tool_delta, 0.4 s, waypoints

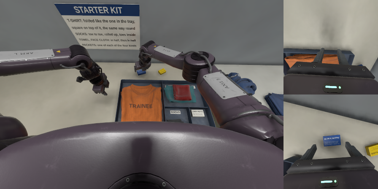R -1 622 554, -12 93 35, 95 0 31, 98. L -235 544 305, -1 100 8, 3 -8 100, 44. Base. Head 0 63. Camera 694, 0 89 45, 100 0 0

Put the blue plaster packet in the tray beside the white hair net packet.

R497504547500500499500 L500500500500500500500 B500500500 E500500
